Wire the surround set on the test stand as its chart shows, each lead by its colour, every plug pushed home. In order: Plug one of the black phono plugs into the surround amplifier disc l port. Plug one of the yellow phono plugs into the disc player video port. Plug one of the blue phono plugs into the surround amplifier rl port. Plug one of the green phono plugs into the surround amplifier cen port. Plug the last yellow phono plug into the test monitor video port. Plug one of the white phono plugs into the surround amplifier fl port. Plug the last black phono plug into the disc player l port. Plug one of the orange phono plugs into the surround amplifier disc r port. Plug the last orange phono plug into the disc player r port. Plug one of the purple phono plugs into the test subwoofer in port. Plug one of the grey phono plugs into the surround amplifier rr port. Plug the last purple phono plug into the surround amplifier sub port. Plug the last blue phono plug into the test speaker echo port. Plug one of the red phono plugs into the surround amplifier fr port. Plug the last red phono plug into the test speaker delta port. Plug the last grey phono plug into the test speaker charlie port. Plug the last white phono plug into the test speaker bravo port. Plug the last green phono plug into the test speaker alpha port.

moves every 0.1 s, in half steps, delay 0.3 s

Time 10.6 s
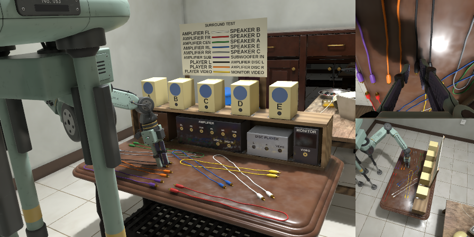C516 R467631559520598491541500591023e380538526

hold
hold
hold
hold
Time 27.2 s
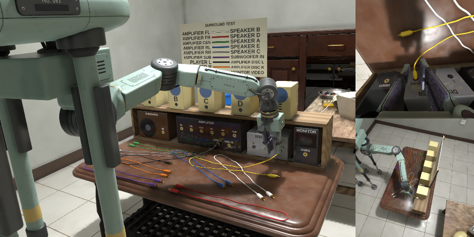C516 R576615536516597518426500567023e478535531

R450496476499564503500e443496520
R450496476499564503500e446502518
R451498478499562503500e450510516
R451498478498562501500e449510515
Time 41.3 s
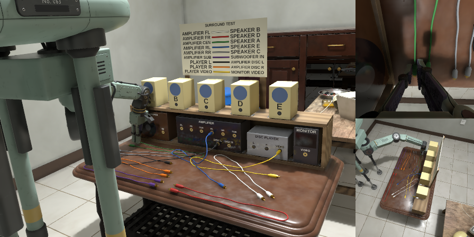C516 R434628631482598512448500415010e414548542

R566476417498554501500e458448474
R569480420498558501500e469460478
R573484427497560499500e478470482
R576486433497562499500e487478488
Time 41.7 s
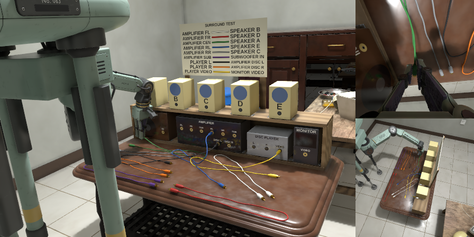C516 R443618616484597517429500430010e402533537

R580486437500562500500e496482493
R586486443500560500500e506488499
R587486451500560500500e513496504
R591488459500562500500e521502510
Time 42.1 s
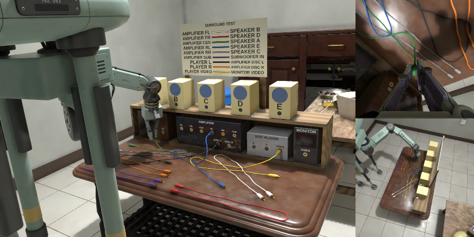C516 R459615600493597522405500469010e397526533

R594488464499562498500e527506513
R595488470499562498500e532508515
R597492478502556499500e543512519
R604494488502546499500e559518524
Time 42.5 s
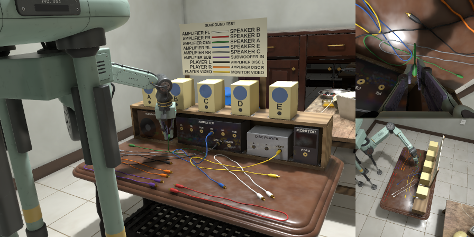C516 R478612590503597524401499515010e400524534

R593498502501532497500
R561502519500514500500
R530504520
R512502510
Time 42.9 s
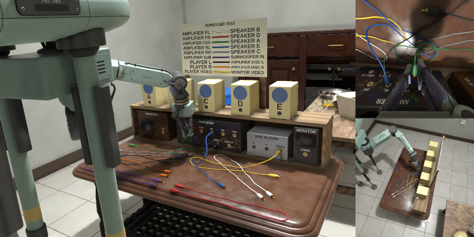C516 R498610586512597521413500549010e410527538

R502500504
R498500501501500497500
R498500501
R500500500500500500500
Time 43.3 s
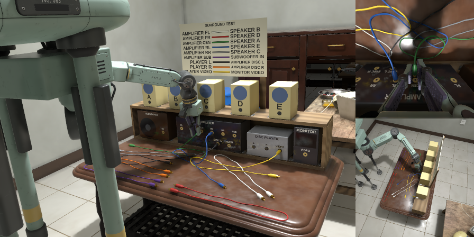C516 R507610589513597520416500555010e418530541

hold
hold
hold
R501500502
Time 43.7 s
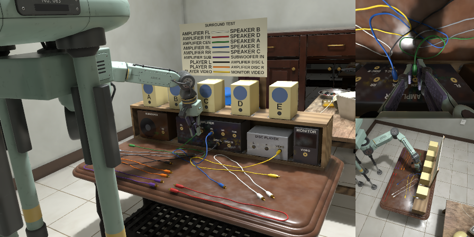C516 R507610589514597521416500555010e417530541

R504500507
R505500509
R505500511
R507500510
R506498508
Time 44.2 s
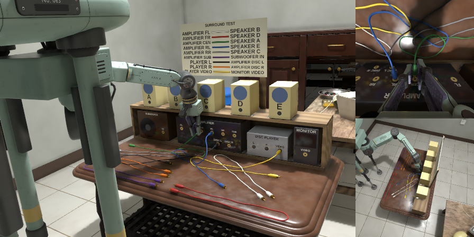C516 R507610590514597521416500555010e418531541

R506496508
R508496512
R511496512
R511498512
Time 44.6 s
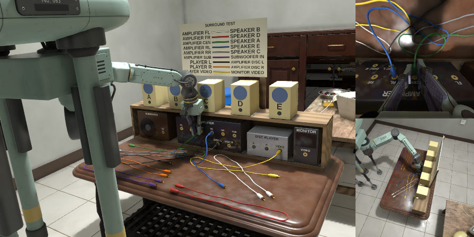C516 R508610591513597520416500555010e420531541

R511498512
R511498512
R510498511
R511498512e506494499
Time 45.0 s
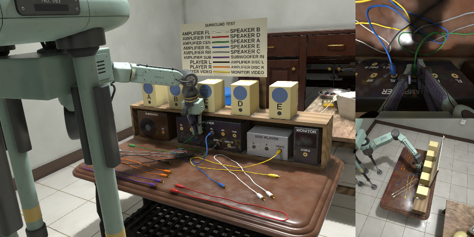C516 R509610593512597519416500555010e421532542

R502500499504500498500e495496498
hold
hold
hold
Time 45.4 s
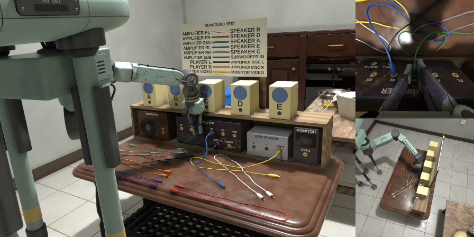C516 R509610593512597519416500554011e423532542

hold
hold
R502498499501502497512
hold
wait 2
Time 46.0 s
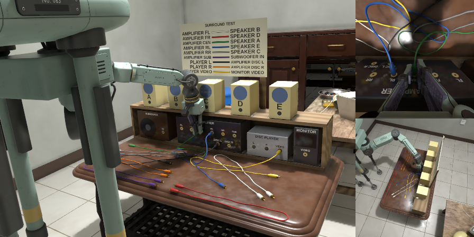C516 R509610593512597520416499554010e422532542

hold
hold
R497494495
R494482488499498503500
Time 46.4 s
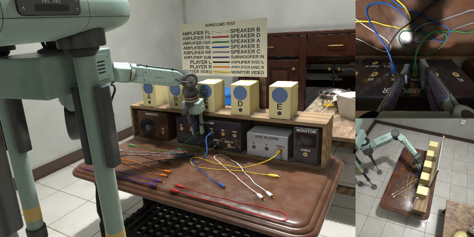C516 R509610593514597521416500555023e421532542

R497472468499500503500
R507466438500504500500
R519468419500516500500
R532470408498532501500e498472492
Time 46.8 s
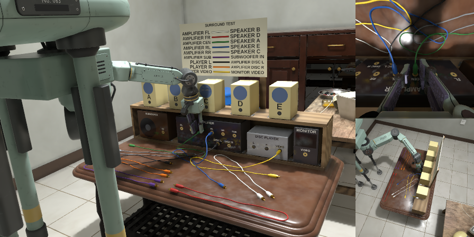C516 R508608592513597521416500554023e420531541

R543474407498546501500e507482496
R552476409498552501500e516492501
R555486414498554501500e527500504
R561490417498556501500e535508507
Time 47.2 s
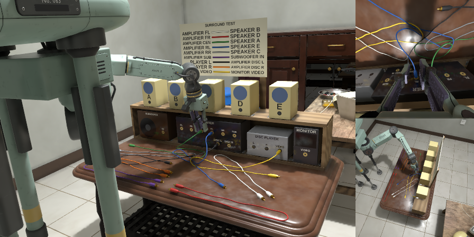C516 R512601575515597519424499565023e418525539

R566496422498554501500e547514510
R569502425498554501500e556518510
R573510427498554501500e561524510
R576516433498554501500e571528507
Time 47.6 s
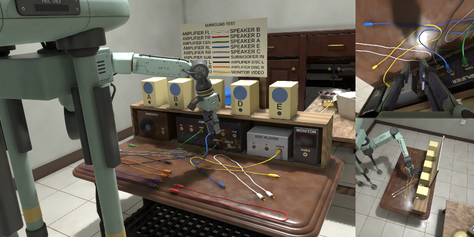C516 R524597556521597511456499590023e423524540

R579520435500554500500e578528503
R581526439500554500500e585536500
R584532444500552500500e587538494
R586538448500552500500e592540487
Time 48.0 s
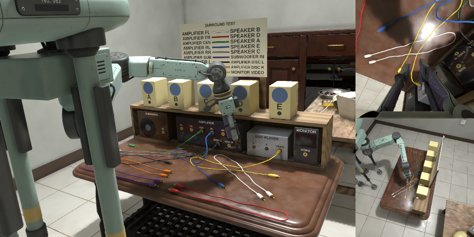C516 R542600538522598500501500600023e437529542

R584544453500546500500e591542481
R584550458499534498500e587546476
R569550472501520497500e569536476
R545540491
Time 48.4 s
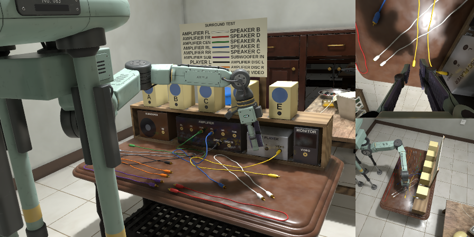C516 R558606527520598492535500594023e456537540

R523526502502500499500
R508512503
hold
hold
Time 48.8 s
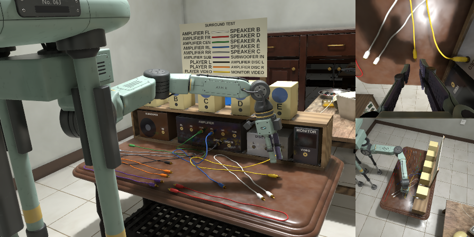C516 R574617521518598489552500586023e472545535

hold
hold
R492516502500496500500
R482534505500494500500
R480548505500494500500
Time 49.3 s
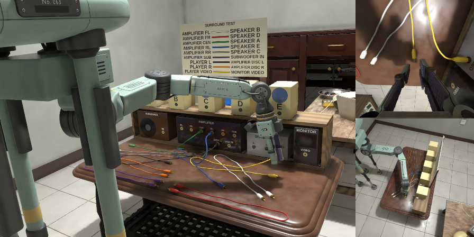C516 R574618521518598489551500586023e473546535

R486548503
R492542502500498500500e496516502
R498530501
R500518500
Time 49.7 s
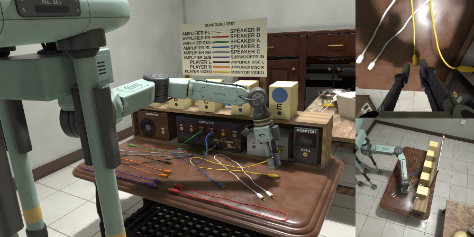C516 R572623522519598490549500587023e471549536

R500512500
hold
hold
R500502500500500500478
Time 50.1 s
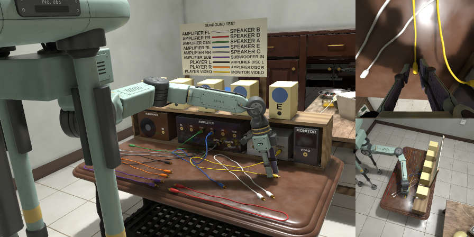C516 R570631522519598490547500588023e471552536

hold
hold
hold
hold
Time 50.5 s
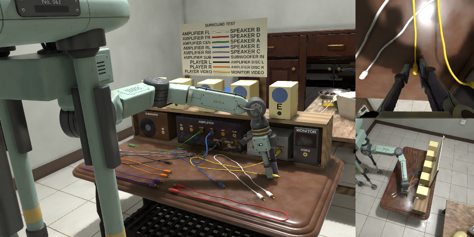C516 R570632522519598490547500588021e471553536

hold
R500498500
R500488500
R500472500500498500500
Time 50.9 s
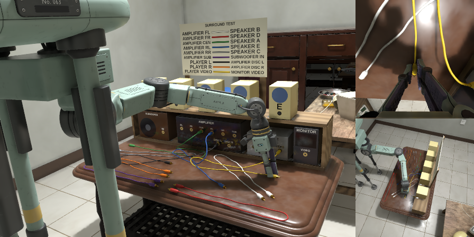C516 R570632522519598490547500588011e471553536

R499450498500486500500
R501438497500472500500e490456503
R503434496499458498500e494448501
R508436494499444498500e498446496
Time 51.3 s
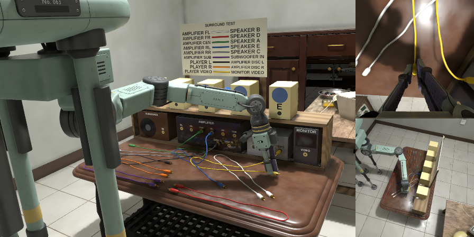C516 R570627522519598490545500589010e470551536

R522444495500440500500e516454487
R537454497500440500500e537468479
R551470499499438498500e551478472
R559486502499440498500e559488466
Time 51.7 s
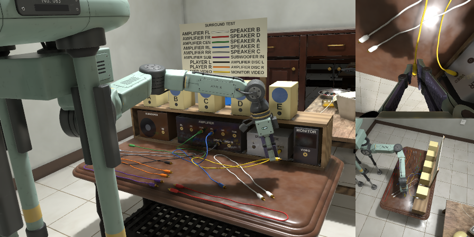C516 R571613521523597498512500599010e469541536

R564494502502440499500e566494458
R564500503502440499500e570498451
R561514505501440497500
R554528509503440496500
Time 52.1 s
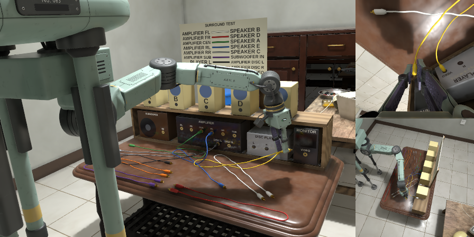C516 R583608521522597507466501594010e479536530

R545544513504444498500
R533552517502454499500
R524544521502472499500
R519528524502488499500
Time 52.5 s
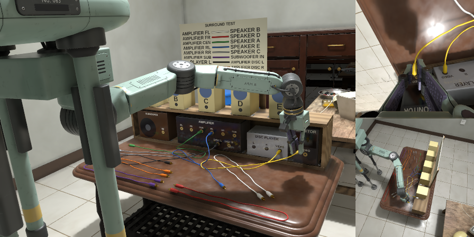C516 R596612522517597517428500569010e494538519

R508514516
R501504506
hold
R500500500
